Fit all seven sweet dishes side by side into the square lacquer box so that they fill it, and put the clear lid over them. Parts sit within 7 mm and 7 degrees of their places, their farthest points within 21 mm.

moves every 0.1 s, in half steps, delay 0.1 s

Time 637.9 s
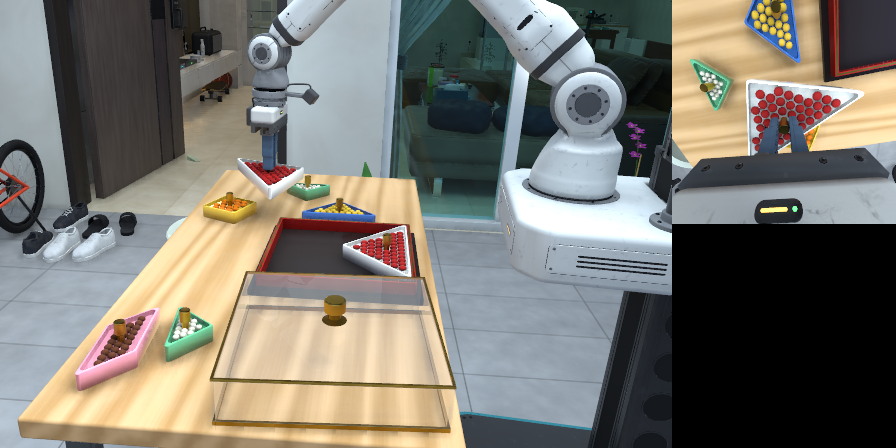C522 R467591552499600500487500401014e536475533

R538496416499462499500
R539496414499462499500
R539498414500462500500
R538498416500462500500
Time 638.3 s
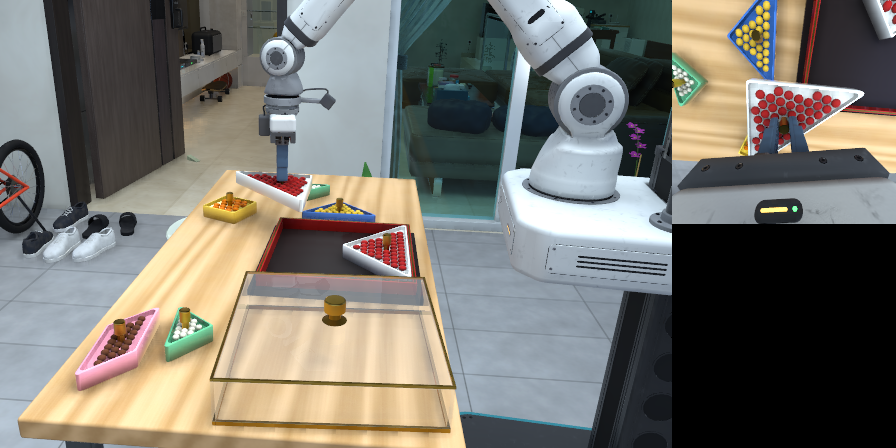C522 R475591534500600500515500401014e540468524

R538496416500462500500
R538498416500462500500
R538498416500462500500
R540498417499462499500
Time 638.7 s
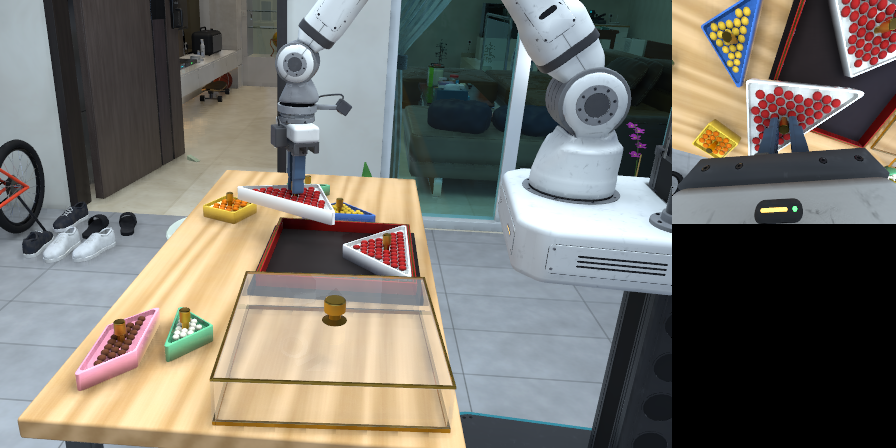C522 R483592516499600500542500409014e544463515

R538496416499462499500
R539498414500462500500
R539498414500462500500
R542500411500464500500
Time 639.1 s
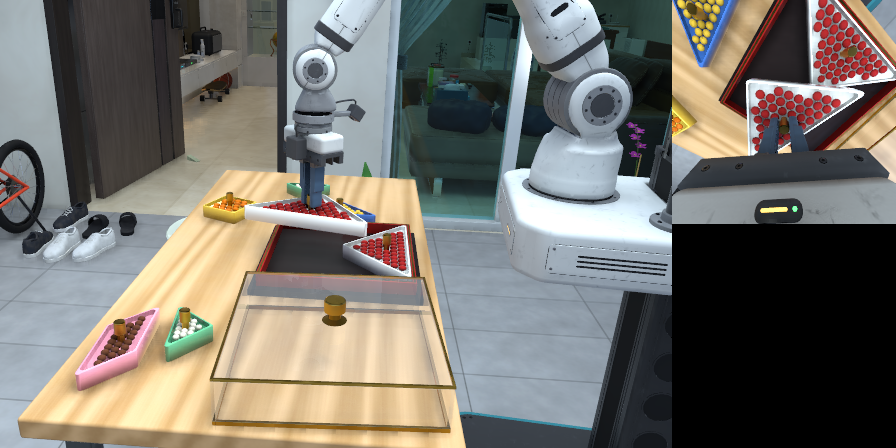C522 R492592499500600500566500425014e549460506

R542502409500470500500
R539510414500480500500
R534516426499490499500
R522518452
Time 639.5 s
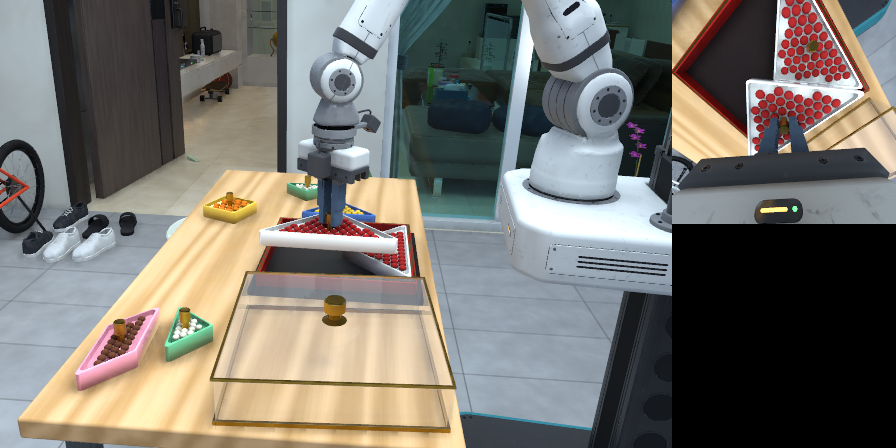C522 R500593480500600500579501439014e552459496

R510518477
R504512493
R501506499
hold
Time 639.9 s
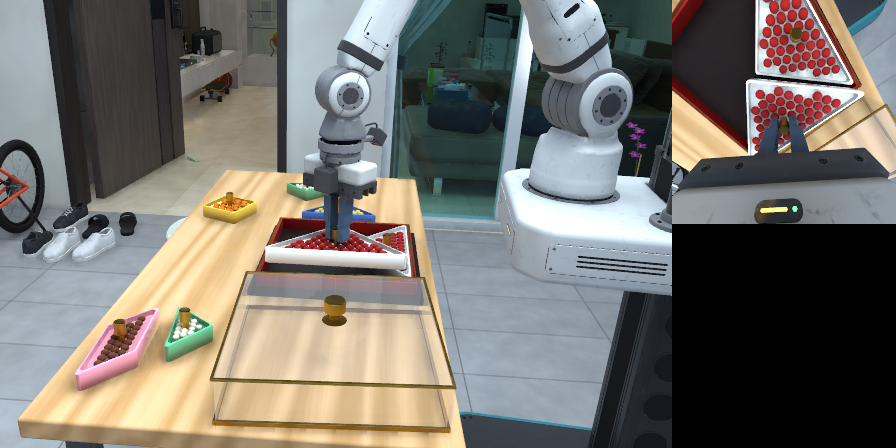C522 R502597475500600500580500439014e551460492

hold
hold
R500502500
R500510500
R500518500
